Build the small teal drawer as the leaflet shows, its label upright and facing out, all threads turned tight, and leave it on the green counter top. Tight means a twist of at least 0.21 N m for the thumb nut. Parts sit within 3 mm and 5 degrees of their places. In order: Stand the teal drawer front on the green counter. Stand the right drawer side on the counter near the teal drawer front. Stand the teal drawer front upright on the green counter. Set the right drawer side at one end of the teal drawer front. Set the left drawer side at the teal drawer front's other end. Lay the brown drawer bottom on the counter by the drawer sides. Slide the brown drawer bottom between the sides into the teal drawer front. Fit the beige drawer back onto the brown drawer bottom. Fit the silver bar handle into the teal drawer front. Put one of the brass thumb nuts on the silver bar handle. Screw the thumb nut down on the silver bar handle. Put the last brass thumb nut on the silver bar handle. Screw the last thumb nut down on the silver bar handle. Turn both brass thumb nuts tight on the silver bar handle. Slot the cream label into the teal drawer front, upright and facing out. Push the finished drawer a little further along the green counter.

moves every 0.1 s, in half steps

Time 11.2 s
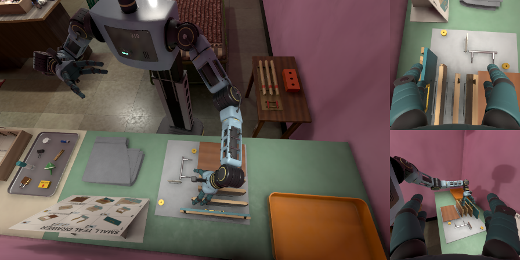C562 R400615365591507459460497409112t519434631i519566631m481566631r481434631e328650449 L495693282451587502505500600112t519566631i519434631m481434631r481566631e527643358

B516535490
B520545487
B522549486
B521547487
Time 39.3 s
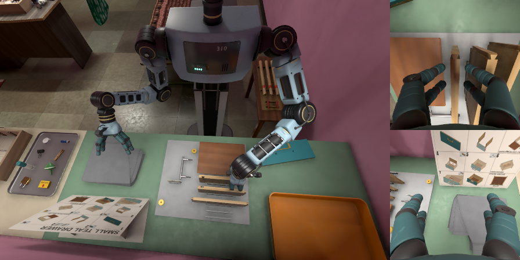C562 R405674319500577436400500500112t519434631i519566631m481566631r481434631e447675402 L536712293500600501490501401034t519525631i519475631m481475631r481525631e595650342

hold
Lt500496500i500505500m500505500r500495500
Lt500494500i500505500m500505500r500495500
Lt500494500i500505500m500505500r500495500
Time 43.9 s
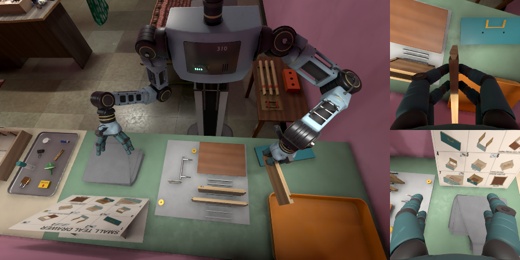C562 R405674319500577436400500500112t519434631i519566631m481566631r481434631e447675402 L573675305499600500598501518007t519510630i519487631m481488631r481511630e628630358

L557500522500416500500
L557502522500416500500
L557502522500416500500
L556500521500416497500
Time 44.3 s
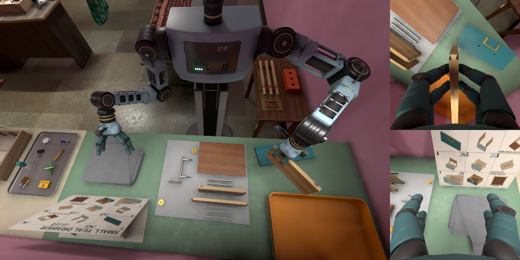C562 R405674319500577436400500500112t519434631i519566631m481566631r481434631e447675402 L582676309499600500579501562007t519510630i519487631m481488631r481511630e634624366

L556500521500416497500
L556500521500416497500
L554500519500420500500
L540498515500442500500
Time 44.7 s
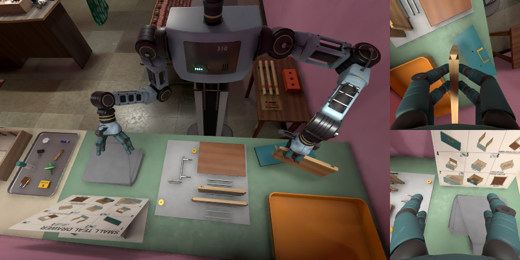C562 R405674319500577436400500500112t519434631i519566631m481566631r481434631e447675402 L592677312500600499541501591007t519510630i519487631m481488631r481511630e637615373

L521498510
Lt500477487i500538473m500537474
L500498503498498499500
hold
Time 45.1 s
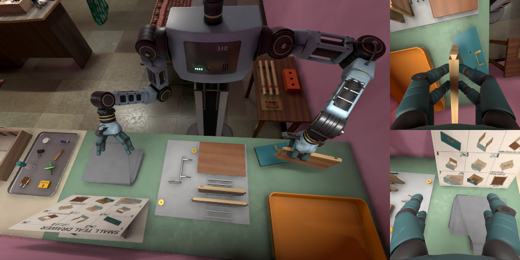C562 R405674319500577436400500500112t519434631i519566631m481566631r481434631e447675402 L594677312499600500528501596007t519510630i519487631m481488631r481511630e638611375

hold
hold
L516500509500472500500
L535500514500446500500
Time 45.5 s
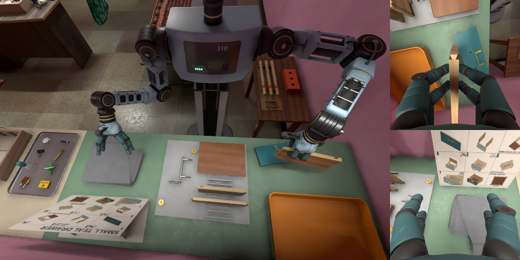C562 R405674319500577436400500500112t519434631i519566631m481566631r481434631e447675402 L595677313499600499525501597007t519511630i519487631m481488631r481511630e638610375

L551500520500424500500
L556500521498418499500
L557500522498416499500
L556500521500416497500
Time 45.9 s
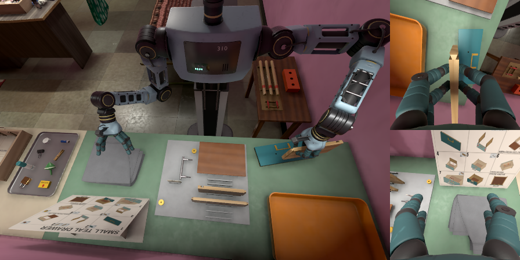C562 R406674319500577436400500500112t519434631i519566631m481566631r481434631e447675402 L603677315500600499487501599007t519511630i519487631m481488631r481511630e639600380

L556500521501416498500
L556500521501416498500
L557500522500416500500
L557498522498416499500
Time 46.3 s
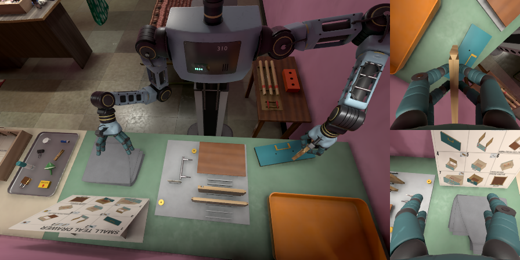C562 R405674319500577436400500500112t519434631i519566631m481566631r481434631e447675402 L612678318500600499442501582007t519510630i519487631m481488631r481511630e638592384

L557500522500416497500
L556500521500416497500
L556500521501416498500
L554500519500418500500
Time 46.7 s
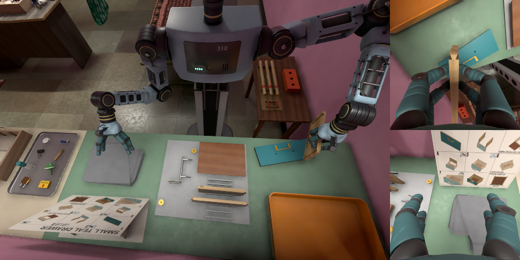C562 R406674319500577436400500500112t519434631i519566631m481566631r481434631e447675402 L623678322501600499408501540007t519510630i519487631m481488631r481511630e637586388

L549502520500426500500
L541506516500438497500
L527524512501458498500
L514540509501476498500
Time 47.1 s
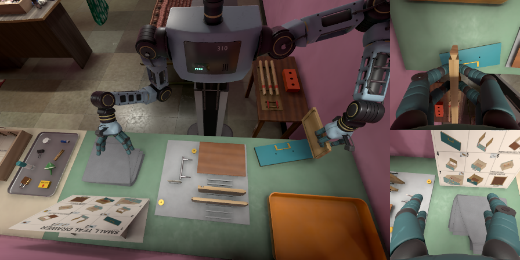C562 R406674319500577436400500500112t519434631i519566631m481566631r481434631e447675402 L630679324501600499400501506007t519510630i519487631m481488631r481511630e636584389

L503536505
L500520503
L499506504
hold
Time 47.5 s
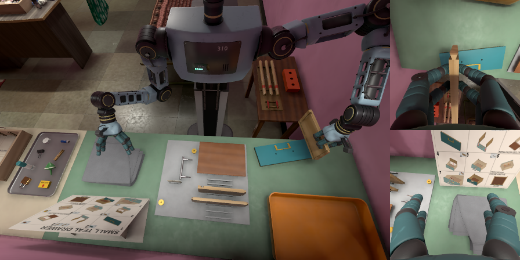C562 R406674319500577436400500500112t519434631i519566631m481566631r481434631e447675402 L631685325502600500400501499007t519510630i519487631m481488631r481511630e637586387

hold
hold
hold
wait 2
L496496502
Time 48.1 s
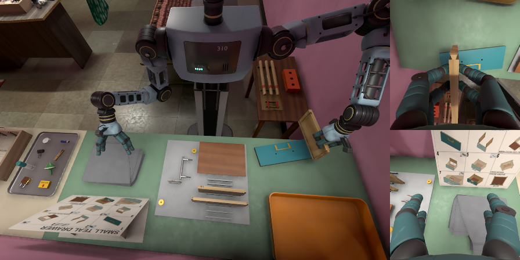C562 R406674319500577436400500500112t519434631i519566631m481566631r481434631e447675402 L631685325502600500400502499007t519510630i519487631m481488631r481511630e637586387

hold
hold
hold
hold
L520506488
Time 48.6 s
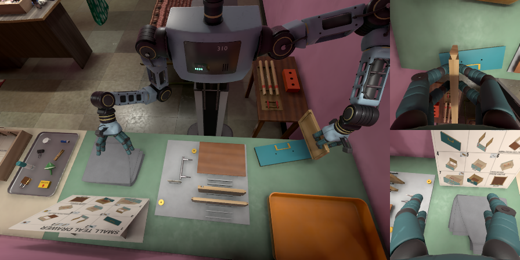C562 R406674319500577436400500500112t519434631i519566631m481566631r481434631e447675402 L631685325502600500400502499007t519510630i519487631m481488631r481511630e637586387

L542514472t500478488i500538472m500537473
L567526454
L582532443502500501500
L591536438
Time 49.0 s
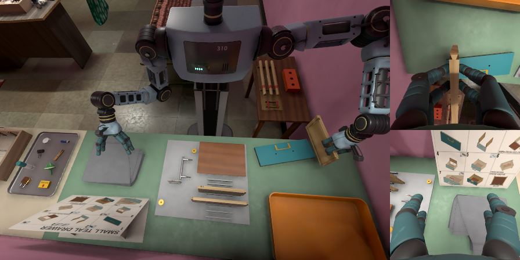C562 R405674319500577436400500500112t519434631i519566631m481566631r481434631e447675402 L640689318501600500400501499007t519511630i519488630m481488631r481511630e639594384

L592538437501500498500
L590540440
L580546445
L560558459
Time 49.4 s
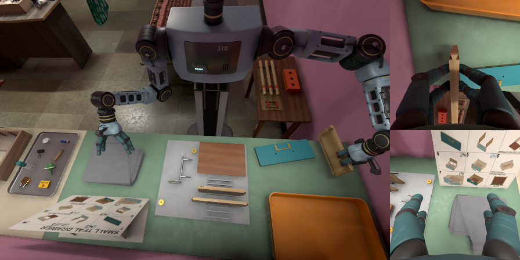C562 R406674319500577436400500500112t519434631i519566631m481566631r481434631e447675402 L657697307501600501400501499007t519511630i519488630m481488631r481511630e639611376

L539570475
L520576488500502497500
L508576496
L500564500
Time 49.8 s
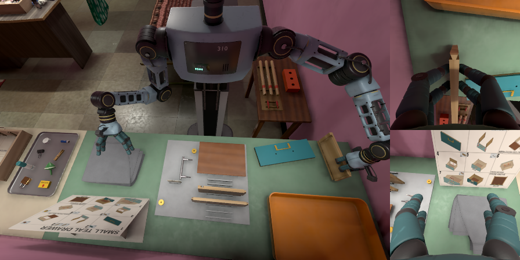C562 R406674319500577436400500500112t519434631i519566631m481566631r481434631e447675402 L661710304501600501400501500007t519511630i519488630m481488631r481511630e635624370

L497548500
L497526503
L499510502
hold
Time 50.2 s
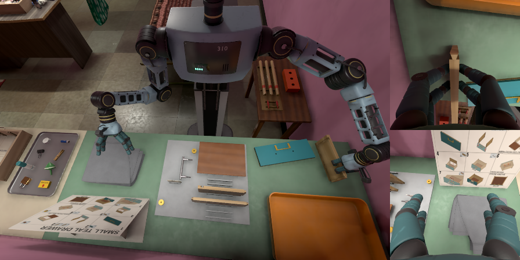C562 R406674319500577436400500500112t519434631i519566631m481566631r481434631e447675402 L661715304501600501400501500007t519511630i519488630m481488631r481511630e633628368

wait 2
L497498503t500483492i500530482m500530482r500472484
Lt500494498i500511496m500511496r500490496
Lt500501500i500499500m500499500r500501500
L499498502t500503500i500497500m500497500r500503500
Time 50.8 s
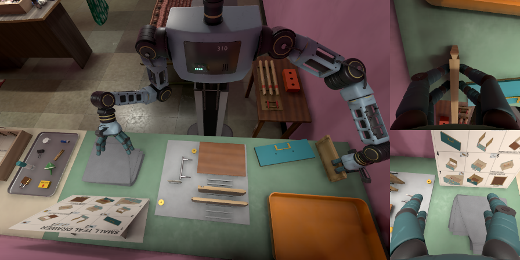C562 R405674319500577436400500500112t519434631i519566631m481566631r481434631e447675402 L660714304502600501400502500010t519512631i519486631m481487631r481513631e633628368

Lt500505500i500495500m500495500r500505500
Lt500517500i500484500m500484500r500516500
Li500486500
Lt500510500i500490500m500490500r500511500
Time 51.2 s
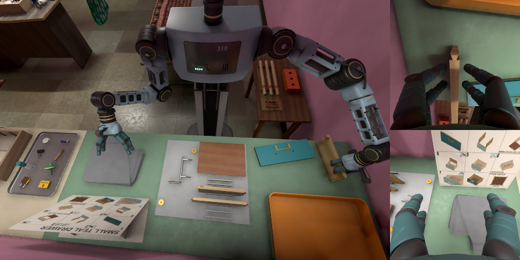C562 R406674319500577436400500500112t519434631i519566631m481566631r481434631e447675402 L661715304502600501400502500036t519526631i519474631m481474631r481525631e633628368

Li500497500
hold
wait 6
L499494502
L499476502
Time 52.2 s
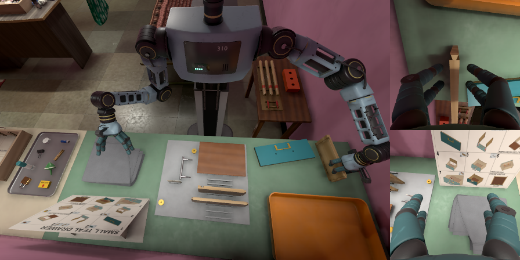C562 R406674319500577436400500500112t519434631i519566631m481566631r481434631e447675402 L661714304502600501400502500042t519529631i519471631m481471631r481529631e633628368

L499456502
L497438503
L497428503
L495422503500502500500
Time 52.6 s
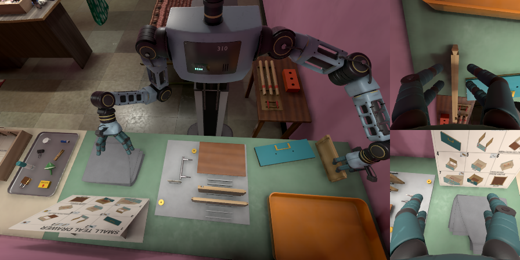C562 R406674319500577436400500500112t519434631i519566631m481566631r481434631e447675402 L660706304502600501400502500042t519529631i519471631m481471631r481529631e635623371

L489424504500508500500
L469448506502526501500
L450478507500544503500
L430504509500562503500
